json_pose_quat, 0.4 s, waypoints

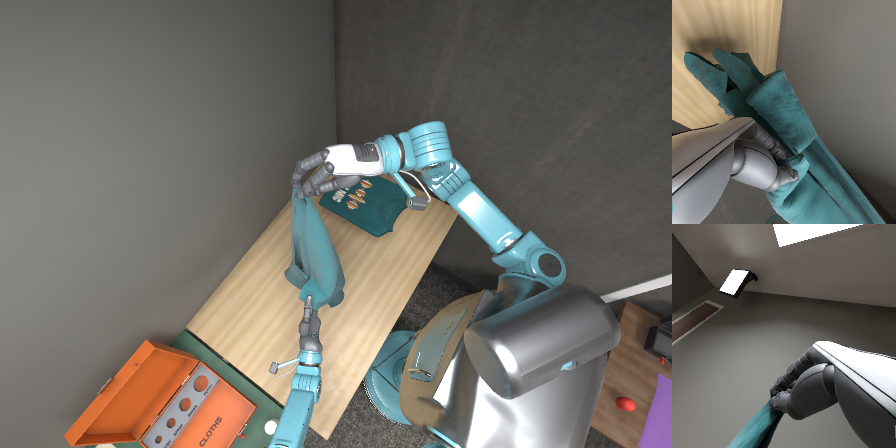R 489 3 905, 56 60 -58, 39 43 82, 0, tips 13 35 125, 21 48 125, 2 52 125. L 455 92 506, 33 -64 69, -32 61 72, 0, tips 16 -39 125, 21 -51 126, 4 -47 125. Base. Camera 279 205 1385, 25 -34 -91, -83 -55 -2
{"right": {"position": [0.489, 0.003, 0.905], "rotation": [0.170, 0.323, 0.827, 0.427], "gripper": 0.000, "thumb": [0.013, 0.035, 0.125], "index": [0.021, 0.048, 0.125], "middle": [0.002, 0.052, 0.125]}, "left": {"position": [0.455, 0.092, 0.506], "rotation": [0.893, 0.381, 0.093, 0.221], "gripper": 0.000, "thumb": [0.016, -0.039, 0.125], "index": [0.021, -0.051, 0.126], "middle": [0.004, -0.047, 0.125]}, "base": [0.000, 0.000, 0.000]}

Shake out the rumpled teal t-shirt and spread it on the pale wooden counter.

{"right": {"position": [0.489, 0.002, 0.906], "rotation": [0.171, 0.323, 0.828, 0.426], "thumb": [0.021, 0.079, 0.100], "index": [0.018, 0.021, 0.109], "middle": [0.005, 0.037, 0.117]}, "left": {"position": [0.455, 0.091, 0.506], "thumb": [0.021, -0.082, 0.099], "index": [0.018, -0.022, 0.109], "middle": [0.005, -0.033, 0.117]}, "base": [0.000, 0.001, 0.000]}
